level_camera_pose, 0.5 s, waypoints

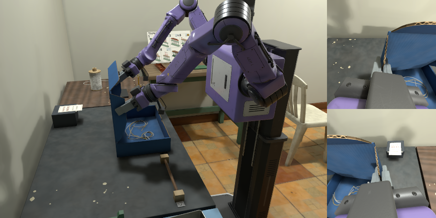R -240 413 1225, -76 52 -40, -46 1 89, 8. L -166 415 893, -86 51 4, 5 0 100, 8. Base. Camera 626, 0 42 91, 100 0 0
R440603556424552460454501589008 L458604473414551504505500600008 B500500500

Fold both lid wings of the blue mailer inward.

R439604558434551445437501577009 L458604472417551522525500597009 B500500499
